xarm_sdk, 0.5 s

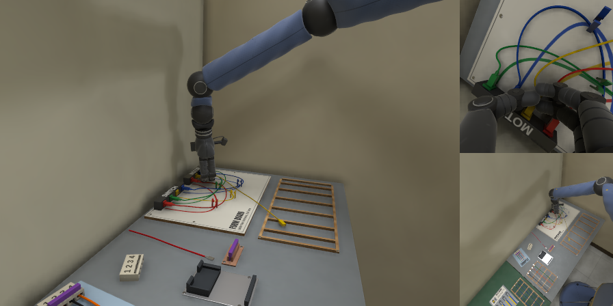R 726 -800 24, -3 -24 -97, -32 92 -22, 0, tips 0 -6 158, 15 7 160, -15 9 161. Base. Camera 538 331 446, 9 -96 -27, -99 -10 4
arm.set_servo_cartesian([725.5, -799.8, 24.4, -167.3, -6.1, -162.0])
arm.set_gripper_position(0)
arm.move_thumb(0.0, -6.0, 158.4)
arm.move_index(15.2, 7.2, 160.2)
arm.move_middle(-15.2, 9.3, 161.1)
base.move(0.0, 0.0, 0.0)

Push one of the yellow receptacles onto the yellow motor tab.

arm.set_servo_cartesian([727.6, -799.6, 23.3, -167.3, -6.3, -161.9])
arm.move_thumb(0.0, -4.7, 157.4)
arm.move_index(15.2, 3.7, 158.6)
arm.move_middle(-15.2, 4.1, 158.9)
base.move(0.3, 0.0, 0.1)
